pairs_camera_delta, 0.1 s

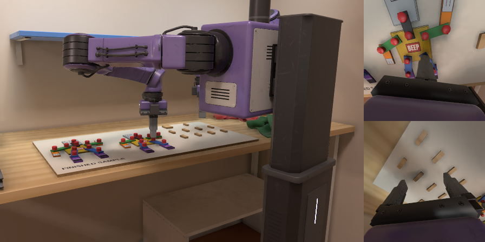R 87 -34 1382, -1 98 19, -5 19 -98, 94. L -104 47 1174, -2 98 19, 98 -3 22, 0. Base. Camera 321, 1 -98 -19

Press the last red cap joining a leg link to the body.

R: position x=+0 y=+0 z=+0 | L: position x=+0 y=+11 z=+2 rotation rx=+0.0 ry=+0.0 rz=+0.1
